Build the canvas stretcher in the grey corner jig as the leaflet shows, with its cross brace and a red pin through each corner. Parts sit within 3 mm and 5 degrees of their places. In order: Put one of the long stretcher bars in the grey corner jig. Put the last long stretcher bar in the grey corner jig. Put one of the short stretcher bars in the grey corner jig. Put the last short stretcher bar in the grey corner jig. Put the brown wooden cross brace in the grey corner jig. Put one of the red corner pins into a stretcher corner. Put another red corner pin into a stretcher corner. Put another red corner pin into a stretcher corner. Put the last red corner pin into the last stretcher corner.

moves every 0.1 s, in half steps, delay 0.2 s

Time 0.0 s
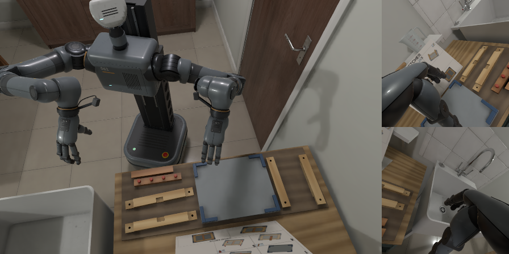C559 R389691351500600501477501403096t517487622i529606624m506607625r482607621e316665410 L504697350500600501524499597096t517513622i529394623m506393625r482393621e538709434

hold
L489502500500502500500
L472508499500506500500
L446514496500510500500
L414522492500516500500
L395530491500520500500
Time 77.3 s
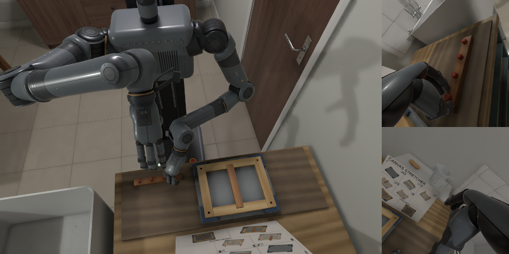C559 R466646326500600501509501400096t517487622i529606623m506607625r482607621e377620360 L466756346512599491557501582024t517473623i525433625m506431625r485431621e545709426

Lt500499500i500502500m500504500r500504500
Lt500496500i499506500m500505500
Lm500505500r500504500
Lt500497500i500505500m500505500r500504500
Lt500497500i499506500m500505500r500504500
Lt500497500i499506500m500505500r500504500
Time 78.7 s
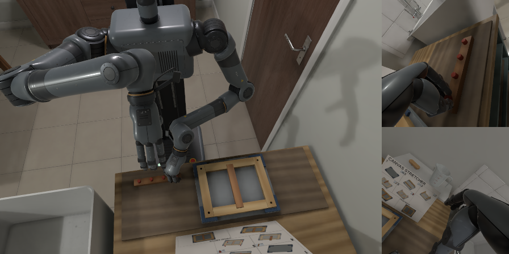C559 R466646326500600501509501400096t517487622i529606623m506607625r482607621e377620360 L466756346512599491557501582007t516467624i524444625m506442625r487449621e545709426

L500472500
L500460500
L506456498500496500500
L521464493500492500500
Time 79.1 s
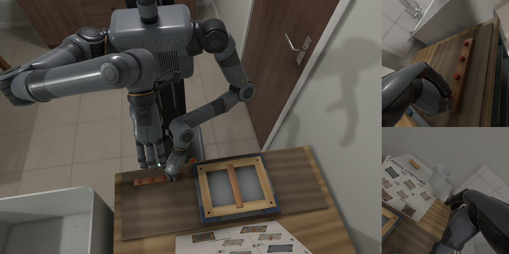C559 R466646326500600501509501400096t517487622i529606623m506607625r482607621e377620360 L466752346512599491557501582007t516467624i524444625m506442625r487449621e546709425

L543472485500488500500
L574478474500478500500
L597482468500472500500
L606482465500468500500e535480515
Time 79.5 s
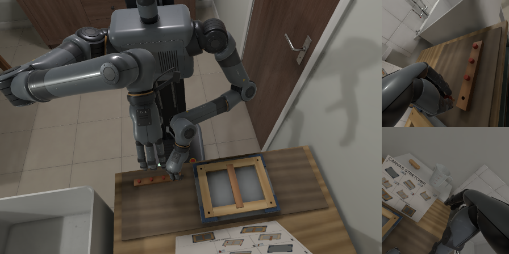C559 R466646326500600501509501400096t517487622i529606623m506607625r482607621e377620360 L473744344512599491551501586007t516467624i524444625m506442625r487449621e549707426

L608484464499468498500
L609488461499468498500
L609490461502468499500
L610494463502468499500
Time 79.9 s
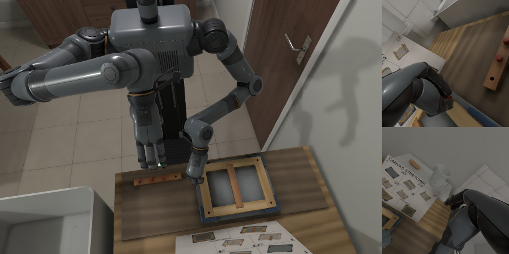C559 R466646326500600501509501400096t517487622i529606623m506607625r482607621e377620360 L496741336514599494530501595007t516467624i524444625m506442625r487449621e556703430

L609496461499466498500
L609498461499466498500
L607500462499468498500t502496499
L607502462499468498500e511488490
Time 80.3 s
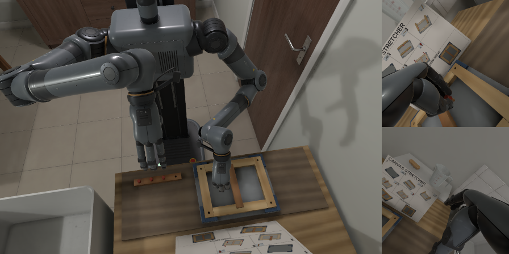C559 R466645326500600501509501400096t517487622i529606623m506607625r482607621e377620360 L520740328515599499505500600007t516467624i524444625m506442625r487449621e559701431

L610506463499468498500
L610508463499468498500
L606512465500468500500
L600514465500470500500
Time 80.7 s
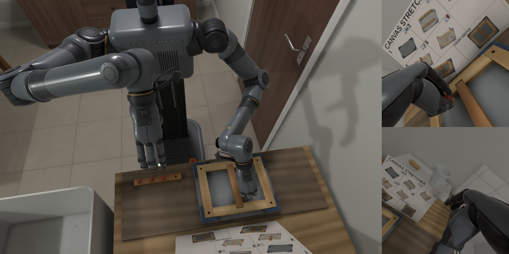C559 R466645326500600501509501400096t517487622i529606623m506607625r482607621e377620360 L543741320515599503482500598007t518467624i524444625m506442625r487449621e561699427

L587516469499474498500
L560518479497482499500
L534518488497490499500
L514512497
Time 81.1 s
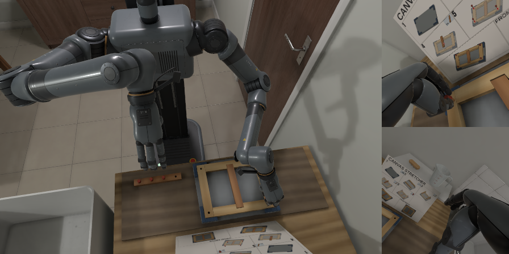C559 R466646326500600501509501400096t517487622i529606623m506607625r482607621e377620360 L564745313514599506462499592007t518467624i524444625m506442625r487449621e560698422

hold
hold
Lt499497499
hold
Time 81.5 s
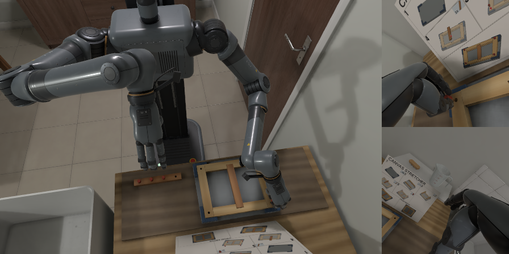C559 R466646326500600501509501400096t517487622i529606623m506607625r482607621e377620360 L567747312514599506459500591007t518467624i524444625m506442625r487449621e560698421

L497500497506500492500
L495500493510500481500
L495502493509500484500
L499508496504500492500
